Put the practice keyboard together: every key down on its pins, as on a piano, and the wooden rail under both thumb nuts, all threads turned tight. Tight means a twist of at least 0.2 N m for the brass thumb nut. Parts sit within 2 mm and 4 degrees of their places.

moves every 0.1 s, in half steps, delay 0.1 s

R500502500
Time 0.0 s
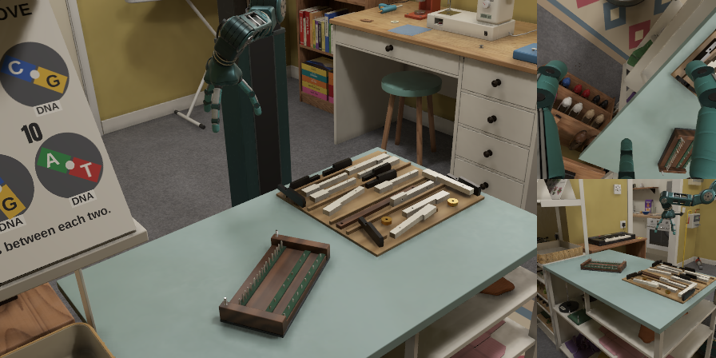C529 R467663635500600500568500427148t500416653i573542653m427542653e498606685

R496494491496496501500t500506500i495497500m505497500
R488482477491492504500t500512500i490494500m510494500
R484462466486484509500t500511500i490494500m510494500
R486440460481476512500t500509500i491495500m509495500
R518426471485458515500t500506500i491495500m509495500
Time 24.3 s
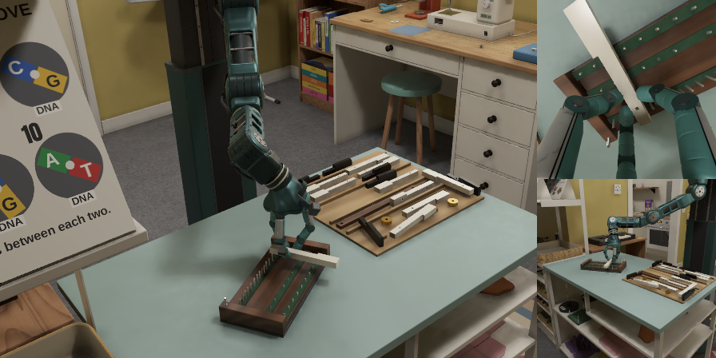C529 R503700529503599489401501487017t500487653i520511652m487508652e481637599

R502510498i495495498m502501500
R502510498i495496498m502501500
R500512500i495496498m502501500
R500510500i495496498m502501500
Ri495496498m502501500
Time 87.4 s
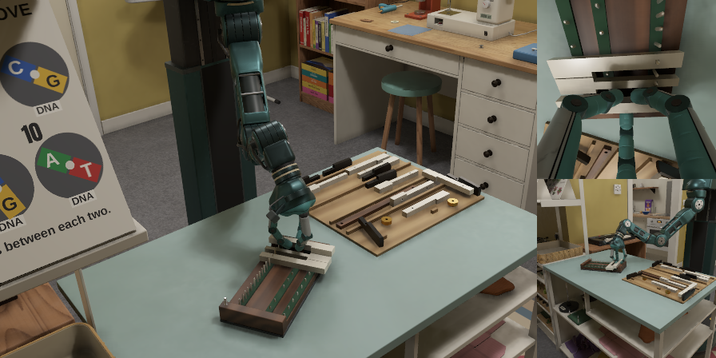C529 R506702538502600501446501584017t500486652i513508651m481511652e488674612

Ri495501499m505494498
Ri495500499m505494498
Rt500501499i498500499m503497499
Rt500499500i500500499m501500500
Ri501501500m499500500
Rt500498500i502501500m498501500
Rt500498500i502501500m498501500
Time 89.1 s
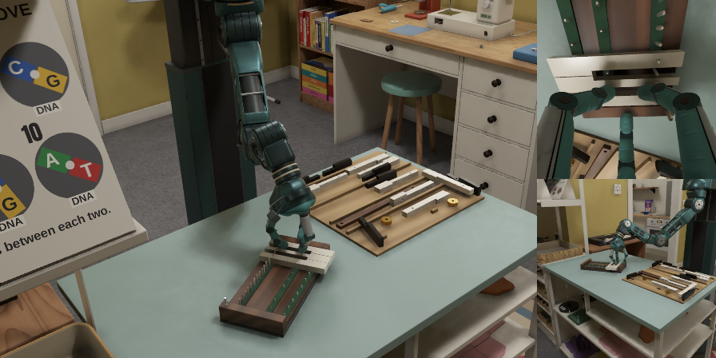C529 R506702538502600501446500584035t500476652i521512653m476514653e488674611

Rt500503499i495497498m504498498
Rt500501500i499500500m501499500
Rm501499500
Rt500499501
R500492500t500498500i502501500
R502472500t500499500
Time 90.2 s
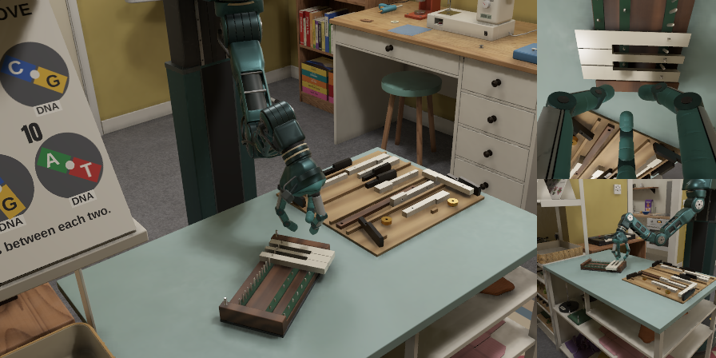C529 R518692544501600500434501575035t500474653i522513652m478513652e495673612

R621502567500454500500t500505498i494497498m506497498
R623502567500454500500t500501500i499499500m501499500
R623502569500454500500t500503499i496498499m504498499
R623502569500452500500t500499501i502501501m498501501
R623502569500452500500m498501501
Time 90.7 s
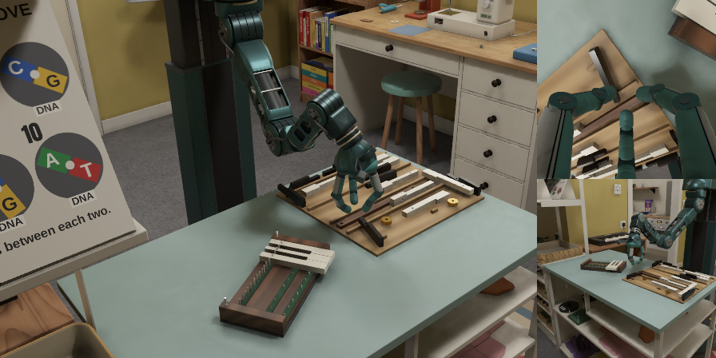C529 R549692562500600500410500543028t500477651i519511651m481511651e510673618

R621502567500454500500
R619502564500454500500
R612504561500456500500
R600506556500462500500
R579518544500470500500
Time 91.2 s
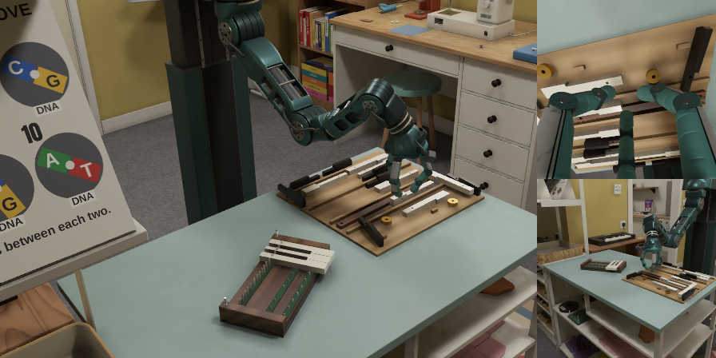C529 R579692578499600500400499503032t500476652i521512652m479512652e526667623

R555536529500480498500
R530544516500488498500
R511544507
R502532502
hold
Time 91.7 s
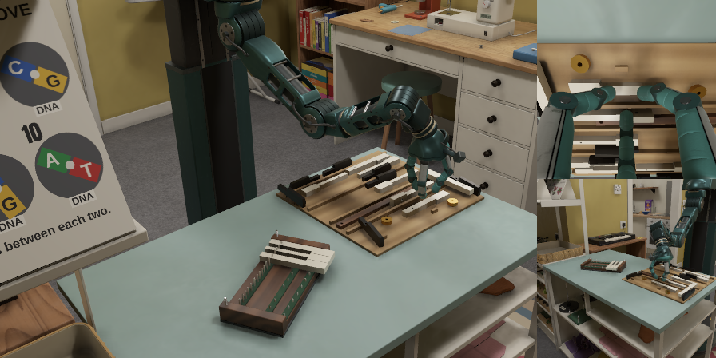C529 R589701584499600500401499490032t500476652i521512652m479512652e528667626

R498506500
hold
hold
R500518500
R500532500
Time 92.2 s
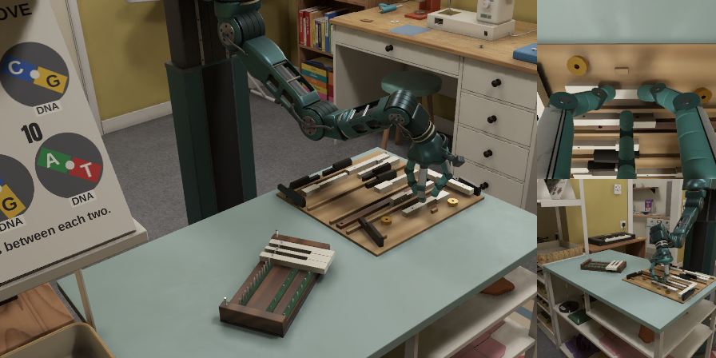C529 R589703584499600500401499490032t500476652i521512652m479512652e528668626

R500536502
R500524500
R500518500
R500514500
R500512500
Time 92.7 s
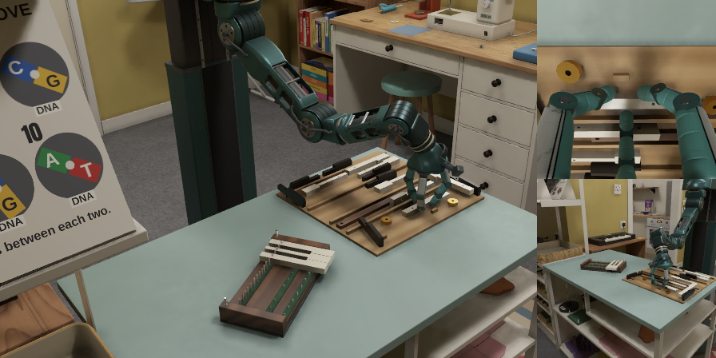C529 R589709584499600500401499490032t500476652i521512652m479512652e527670627

hold
R500504500
Rt500502500i499499500m502499500
Rt500504500i497498500m504498500
Rt500505500
Rt500504500i497498500m504498500
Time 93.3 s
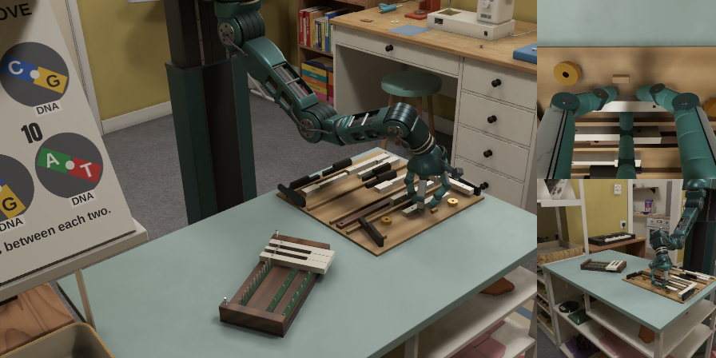C529 R589709584499600500401499490026t500479652i519511652m481511652e527670627

Rt500505500i497498500m501499500
Rt500499500i496498500m499500500
hold
Ri496498500
Ri496498500
Rt500501500i499500500m502499500
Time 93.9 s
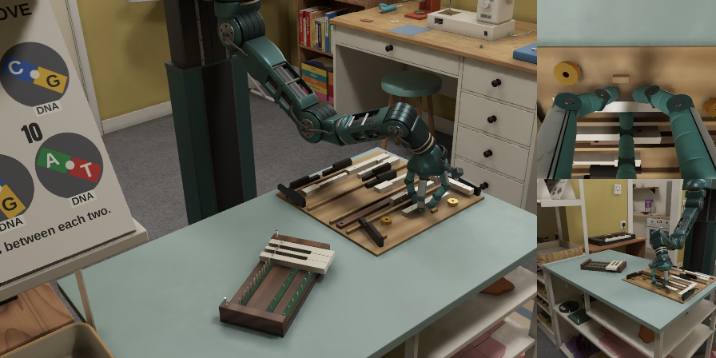C529 R589709584499600500401499490024t500479652i515508653m480511653e527670627

Rt500504498i496498497m506496497
Rt500505498i495497497m507496497
Rm507496497
Rt500503499
hold
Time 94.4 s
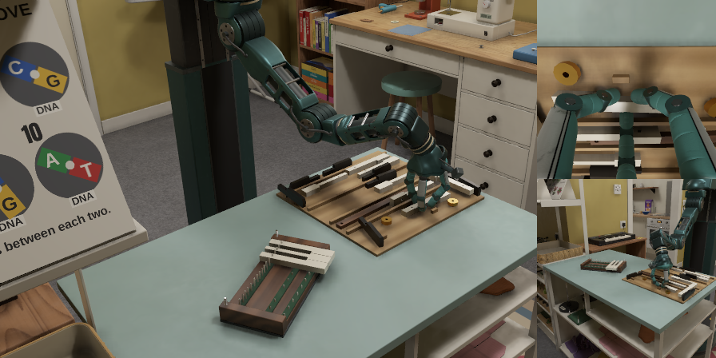C529 R589709584499600500401499490019t500482651i513508652m482511652e527670627

hold
R500498500
R500492500
R500482500
R500476500
R500468500
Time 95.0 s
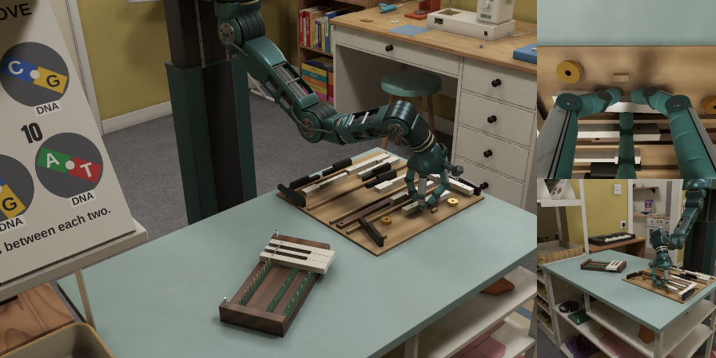C529 R589707584499600500401499490019t500483651i513508652m481511652e527669627

R498460498
R489446493500504500500
R474436483500508500500
R446440461502518498500
R418452442502528498500
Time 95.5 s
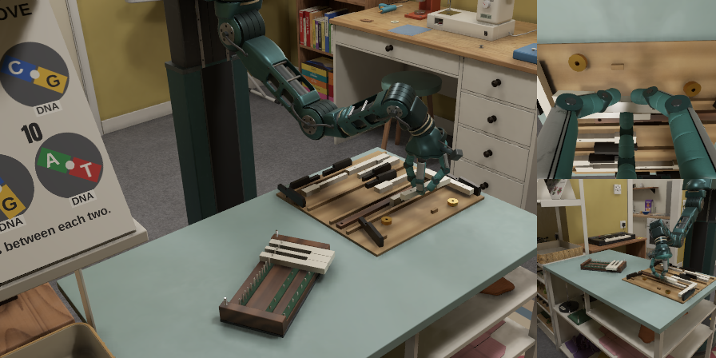C529 R585694582500600499400500494019t500483651i513508652m481511652e527666623

R397468430502534500500
R390482425502536500500
R388494424502536500500
R390500425502538500500
R390502425502538502500
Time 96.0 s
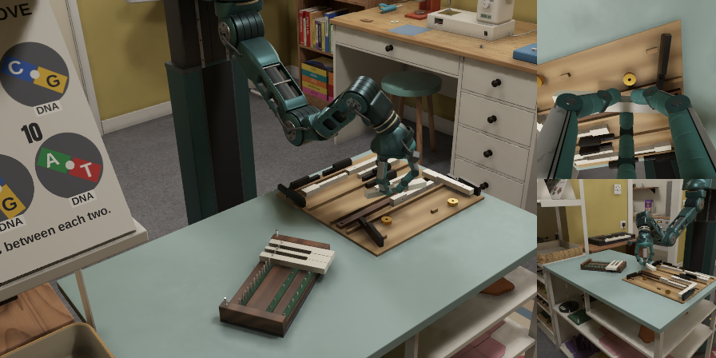C529 R559687564501600501403501524019t500483651i513508652m481511652e512667614

R388502422502538502500
R388502422500536500500
R390502425500536500500
R390502425500536500500
R388502424502538502500
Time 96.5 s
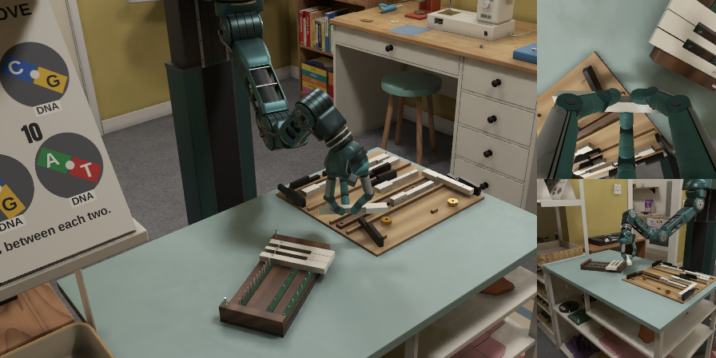C529 R531687544501600502416500554019t500483651i513508652m481511652e498664606

R390502425502538502500
R396504429500536500500
R407510437500530500500
R422520447500526502500
R448534464500518502500
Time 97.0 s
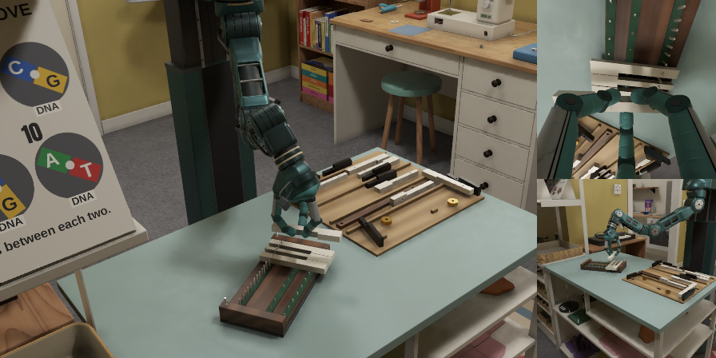C529 R504689526502600504436498577019t500483651i513508652m481511652e485655598

R472548481498510502500
R491548491
R498540498
R502522500
R502512502
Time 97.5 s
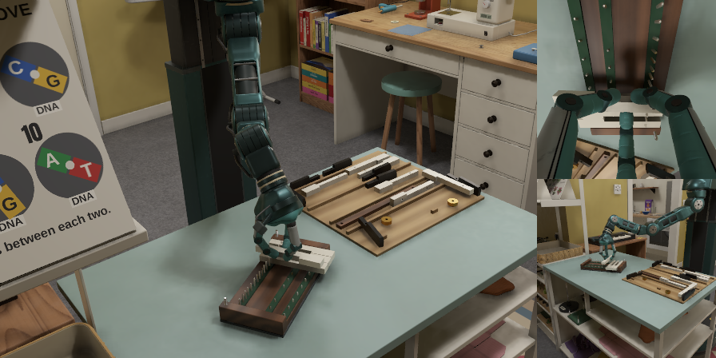C529 R498698522501600503442498581019t500483651i513508652m481511652e484656599

hold
hold
R500504498500496500500
R500506498502494502500
R498506498
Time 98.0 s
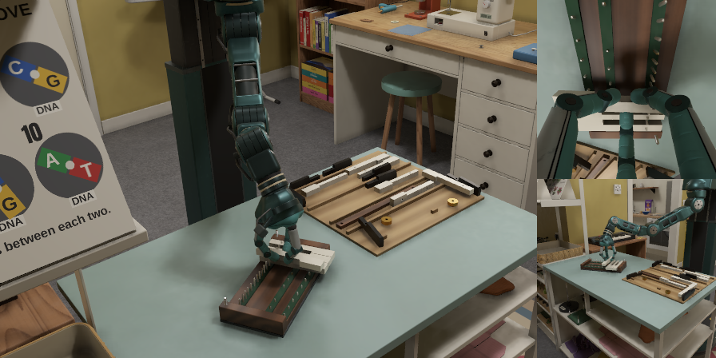C529 R499699522501600503440498580019t500483651i513508652m481511652e484656599

R500508500500498502500
R500510500
R502510500
R500510500
R500510500
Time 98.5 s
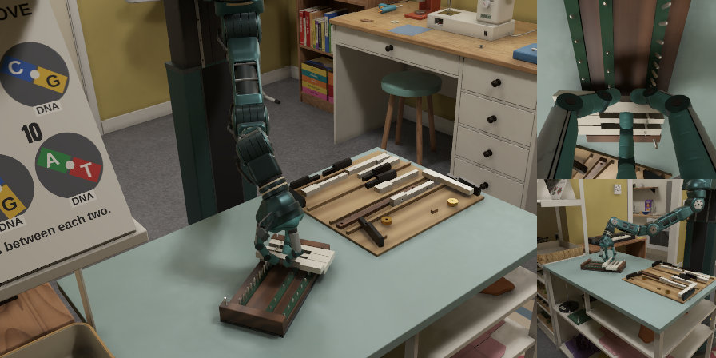C529 R499701522500600504439497579019t500483651i513508652m481511652e484656599

R500510500
R500510500
R500508500
hold
hold
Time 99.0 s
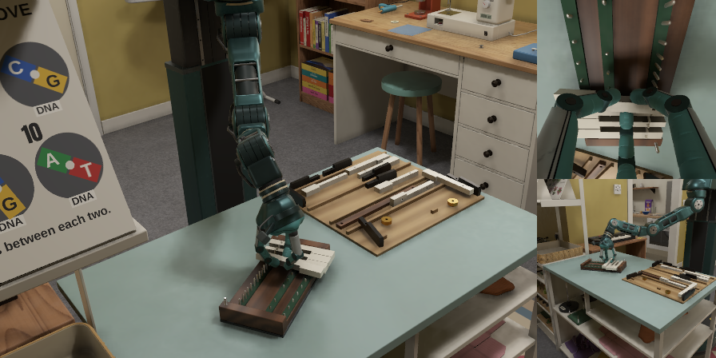C529 R499703522500600504439497579019t500483651i513507651m481511652e484656599

R500504500502498500500
R500504500502496500500
Rt500499500i499500499m504498498
Rt500496501i504502501m501500500
Rt500494501i507504501m498501500
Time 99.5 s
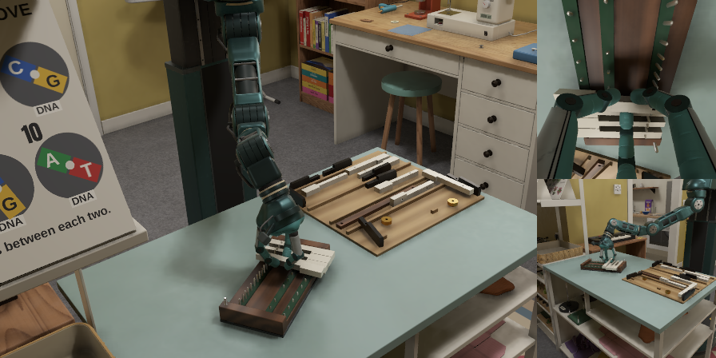C529 R499703522500600505438496578020t500481651i514508651m481511652e484655598

Rt500494501i508504501m498501500
Ri506504501
Ri503502500m497501500
R500498500i501500500m497501501
R500494500t500501500
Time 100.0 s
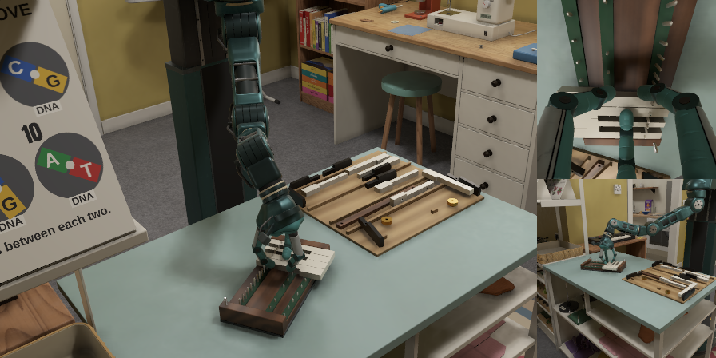C529 R498703522500600505438496578032t500475652i521512652m479512652e484655598

R500486500m499500501
R500482500
R500486500m501499500
hold
hold
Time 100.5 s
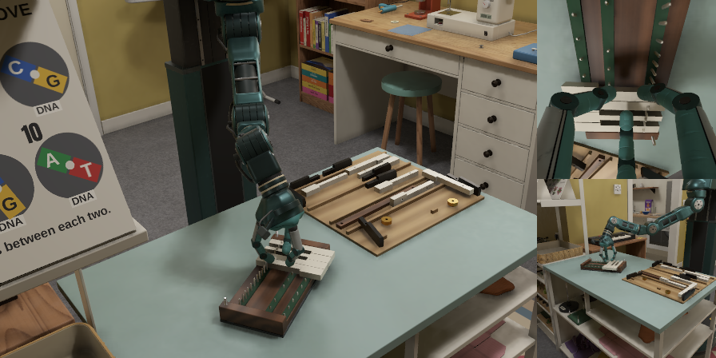C529 R498699522500600504438496578031t500477652i521512652m479512653e484655598

hold
R502484500t500499500
R505466505500498500500t500497500i502501500m498501500
R526462521498490498500
R551474542500480496500
R577490561502470496500
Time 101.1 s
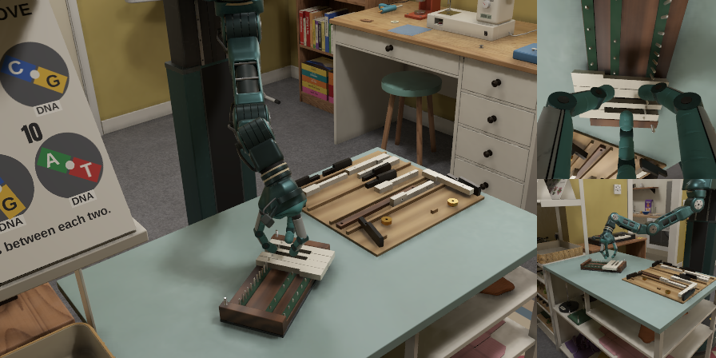C529 R503693526501600504433498574035t500474652i523513653m478513653e486657599

R592498573502464496500t500502500i499499500m501499500
R601504582502462496500t500503499i495497498m505497498
R603502585501460494500t500502500i498499500m501499500
R603502585501460492500
R603504585503460492500
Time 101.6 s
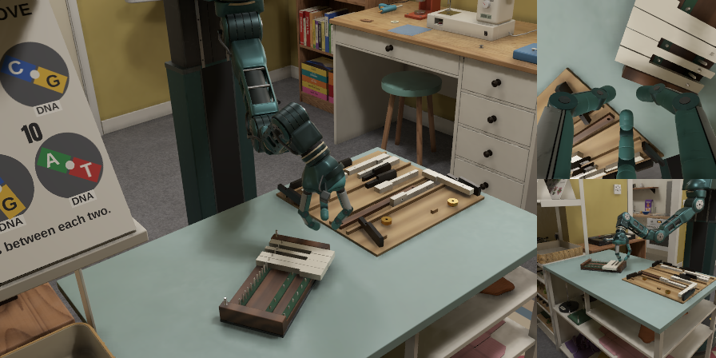C529 R529692546503600504412501548031t500476652i520512652m480512652e497668608

R605504585503460494500
R605502585501460494500
R605502585501460494500
R605502583501460492500
R603504583501458492500
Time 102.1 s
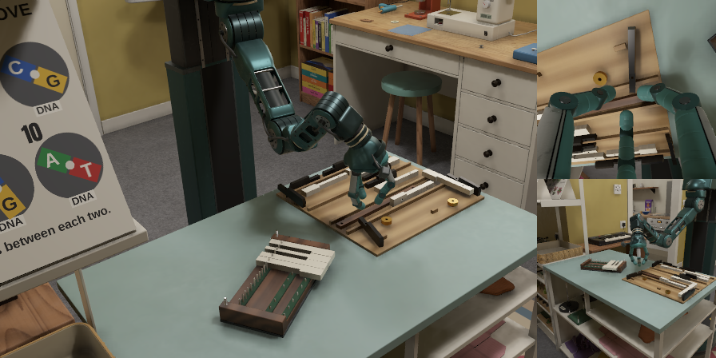C529 R556692568507600506401506514031t500476652i521512652m479512653e509672616

R603504585499460492500
R603502585499460494500
R603502585499460492500
R603502583499460492500
R603502583497460492500
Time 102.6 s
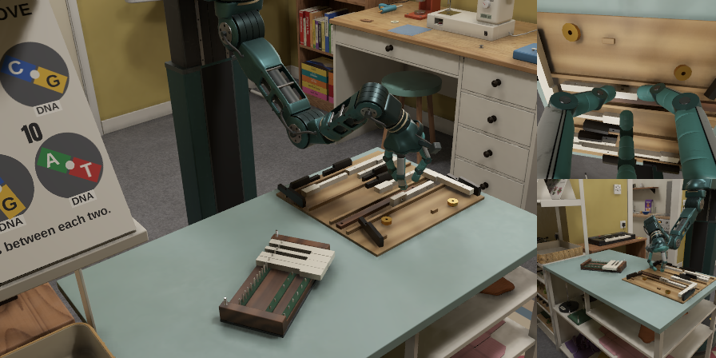C529 R582692590510599508403512478031t500476652i521512652m479512653e522671624

R601500580497462492500
R598500578497464492500
R588502571497466494500
R575504563497470494500
R557514547499478494500
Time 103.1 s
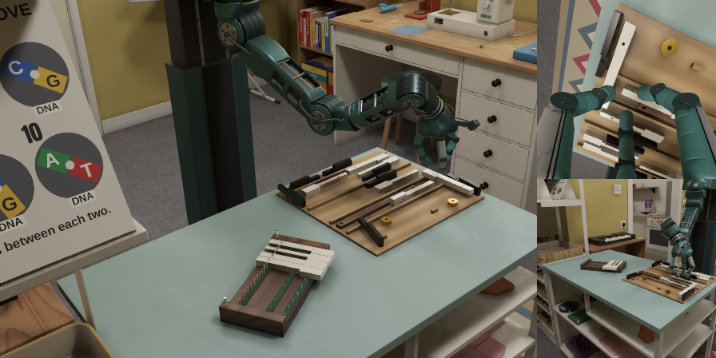C529 R606692609513599508416515448031t500476652i521512652m479512653e536665632

R542526535500484496500
R522534517500492498500
R507534505
R500524500
hold
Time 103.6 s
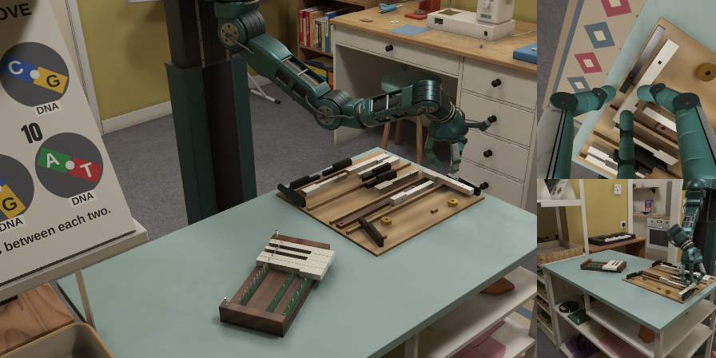C529 R612699614513599510420516442031t500476652i521512652m479512653e538665634

R500502500
hold
R498504498
R498514498500498500500
R498524500
R498524500
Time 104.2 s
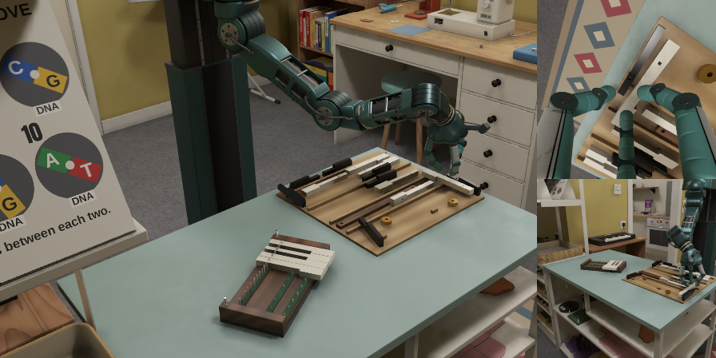C529 R611701613514599510420517442031t500476652i521512652m479512653e537665634

R500520500
R500514500
R500510500
R496508498
R493508495
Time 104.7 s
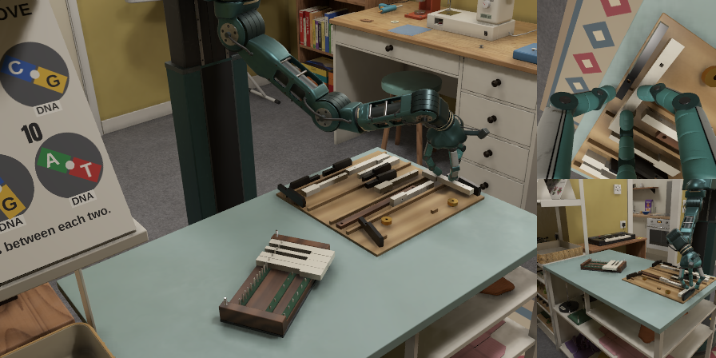C529 R611703613514599509421517442031t500476652i521512652m480512652e537666634

R491508493i501500500
R489508491500500500500
R489508491m498501501
R489508493i502501501m497502501
hold
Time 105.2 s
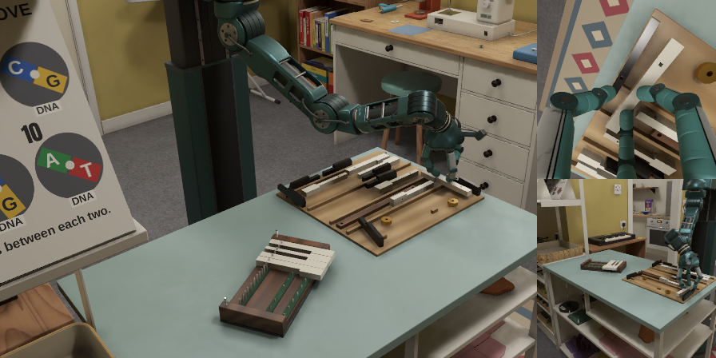C529 R609704612514599509421517442030t500476652i520512652m481511652e535667634

R496506498m496502501
R498500500i502501501
R498494500m495503502
R500482500m497502501
R500474500m501500500
